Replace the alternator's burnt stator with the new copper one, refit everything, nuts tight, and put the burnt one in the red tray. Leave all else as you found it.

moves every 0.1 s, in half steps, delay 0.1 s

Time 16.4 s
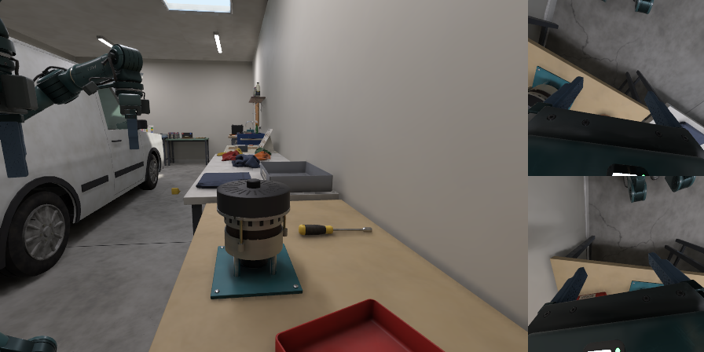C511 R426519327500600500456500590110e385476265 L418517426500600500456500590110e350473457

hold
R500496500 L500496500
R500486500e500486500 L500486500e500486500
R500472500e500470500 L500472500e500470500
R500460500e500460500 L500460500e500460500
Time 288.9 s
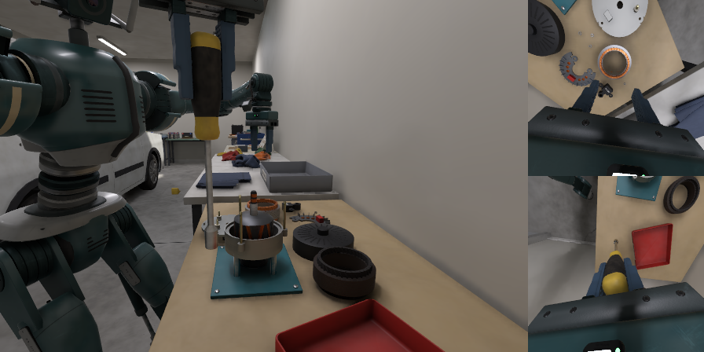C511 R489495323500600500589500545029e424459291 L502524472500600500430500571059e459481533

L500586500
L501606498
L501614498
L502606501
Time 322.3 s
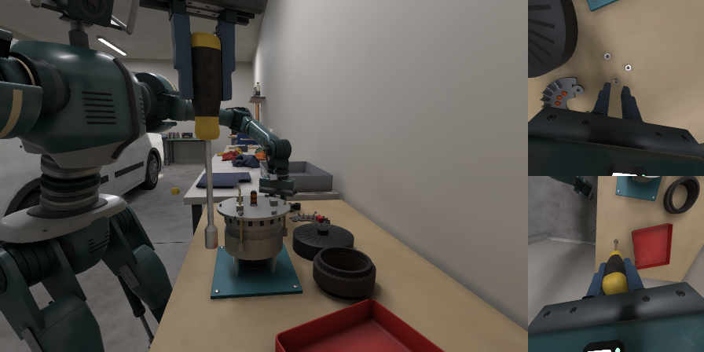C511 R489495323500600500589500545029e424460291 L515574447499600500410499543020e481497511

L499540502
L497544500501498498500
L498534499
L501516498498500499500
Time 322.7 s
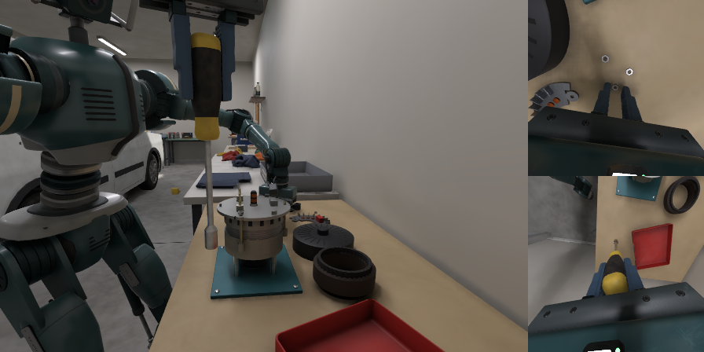C511 R489495323500600500589500545029e423459291 L515582447500600501409500542020e481499509

hold
hold
L500500500500500500480
hold
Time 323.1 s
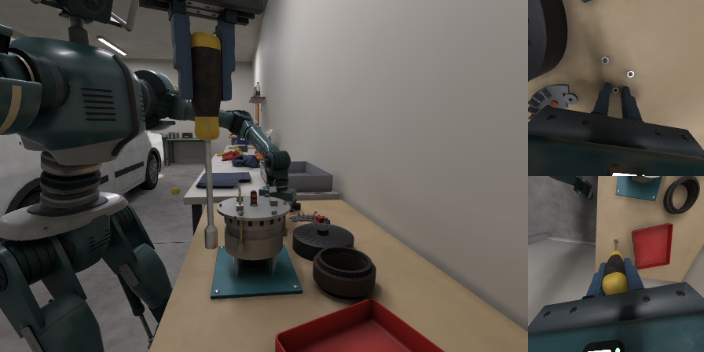C511 R489495323500600500589500545029e423459291 L515583447500600500409500542011e481500509

hold
hold
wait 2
L500470500
L500438497
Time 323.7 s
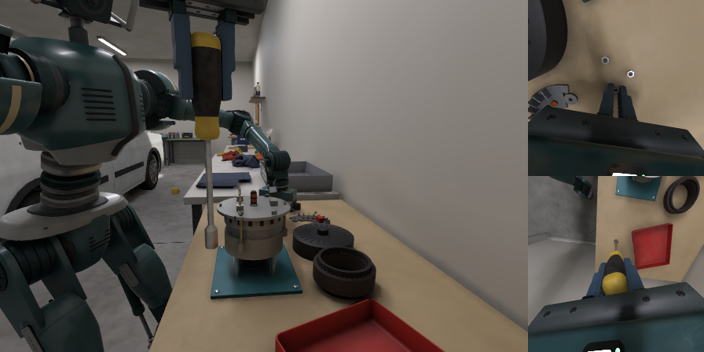C511 R490495323500600500589500545029e423459291 L515581447500600500409500542009e481499509

L499408492
L499390482
L501384468500492500500
L501390453500480500500
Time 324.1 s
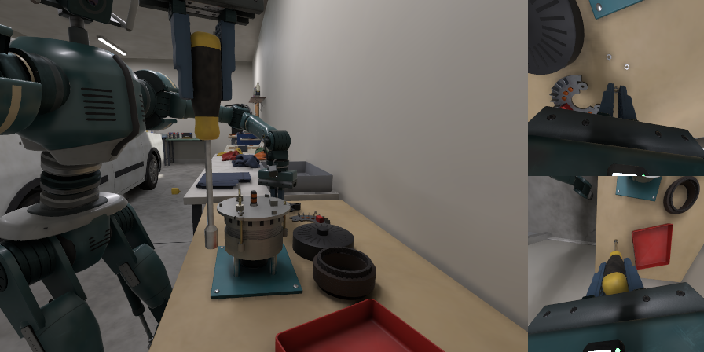C511 R489495323500600500589500545029e423459291 L515559443501600500408501540009e481491510

L501408443502444501500e529460459
L500428440502410501500
L501442433500392500500
L499450424498388499500
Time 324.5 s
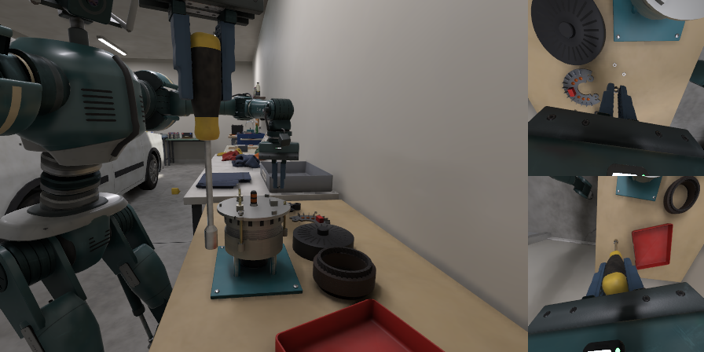C511 R489495323500600500589500545029e424459291 L515543432500600501400500494009e487484500

L503456417500390497500
L502460408500390500500
L501464406500390500500
L501466406500388497500
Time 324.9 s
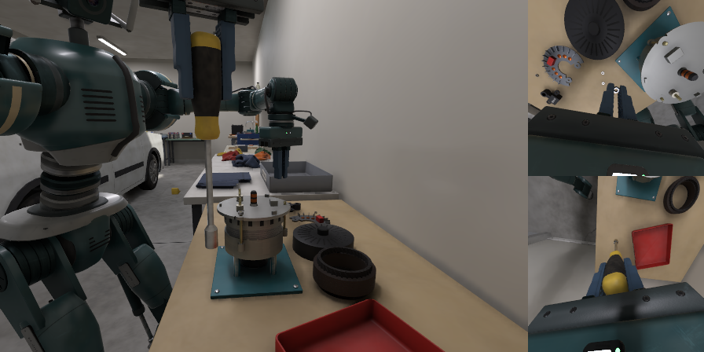C511 R489495323500600500589500545029e424459291 L515533411499600501445500417009e493480483

L501476413500390497500
L501490423498390499500e505486426
L502514441498392499500e502498444
L501534458498400499500e501510458
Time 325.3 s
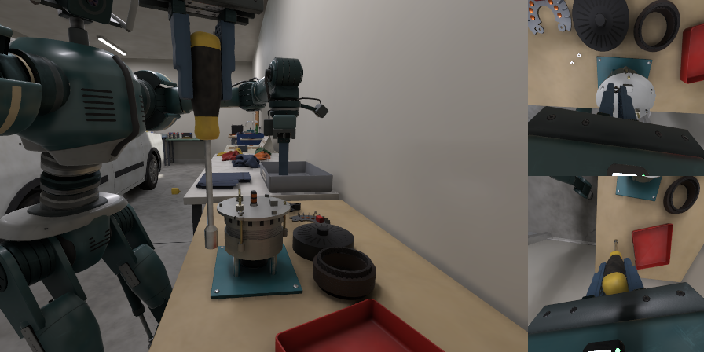C511 R489495323500600500589500545029e424459291 L515530396500600500513500401009e495478467

L501544478500422500500
L500538493500446500500
L500522500498472499500
hold
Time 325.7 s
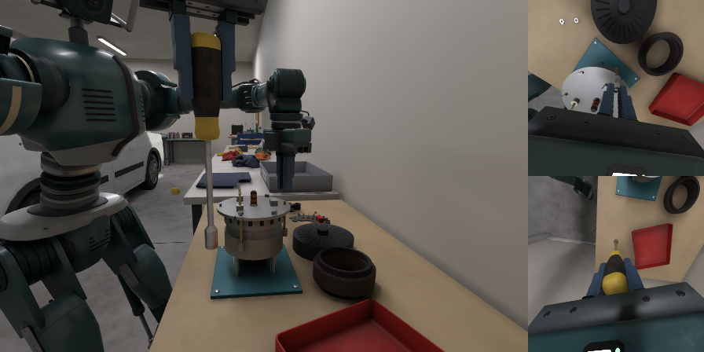C511 R489495323500600500589500545029e424459291 L515538391500600500560500420009e495481464

L500500500500498500500
hold
hold
L500512503
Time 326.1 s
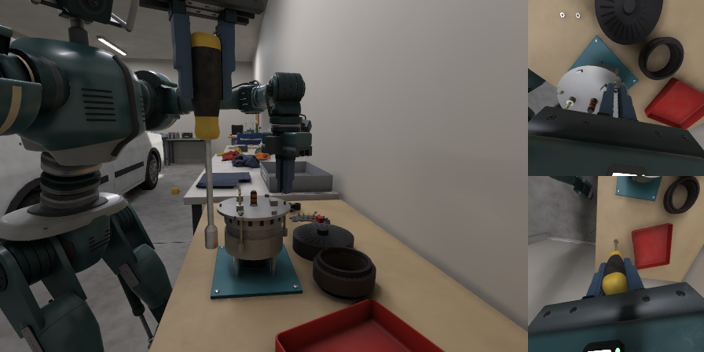C511 R489495323500600500589500545029e424459291 L515538391500600500562500421009e495481464

L502524504500502500500
L502526501
L502520501
L500516500
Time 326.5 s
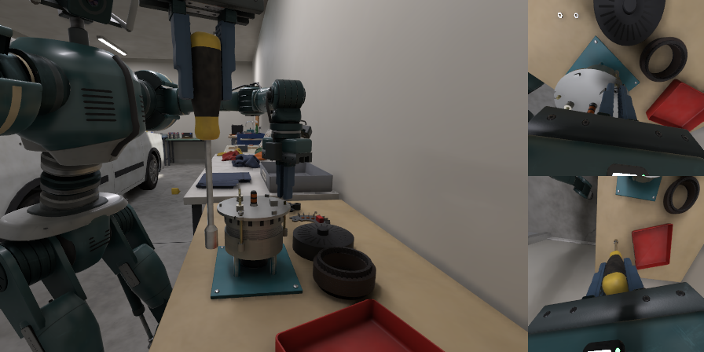C511 R490495323500600500589500545029e424459291 L515542392500600500561500421009e495484464

L500512500
L500508500
hold
hold
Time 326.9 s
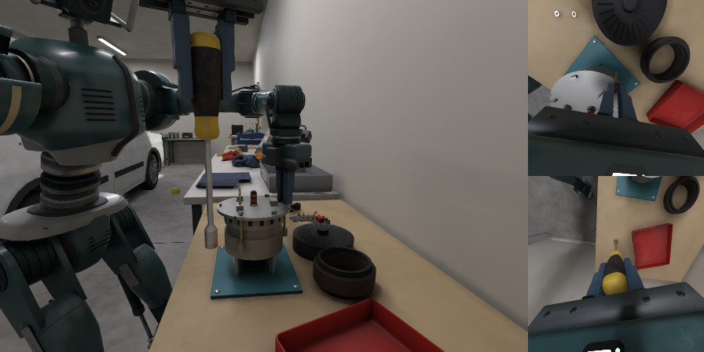C511 R489495323500600500589500545029e424459291 L515544392500600500561500421009e495484464

L500504500500544500500
L500504500500590500500
L502504501502610501500
L502504501502610501500
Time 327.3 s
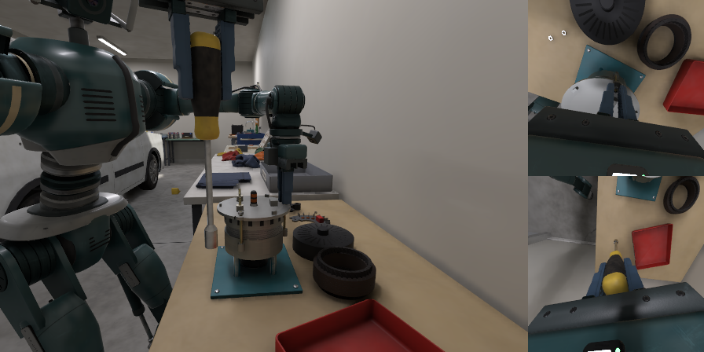C511 R489495323500600500589500545029e424459291 L515544392500600500503500400009e495484464

L502504501500610500500
L502504501500610500500
L500504500500610500500
L500504500500612500500
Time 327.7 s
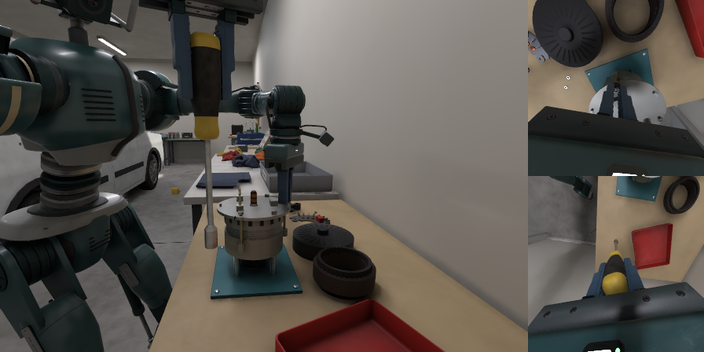C511 R489495323500600500589500545029e423459291 L515544392500600500437500422009e495485464

L500504500500612500500
L500504500500610500500
L500504500502610501500
L500504500502610501500
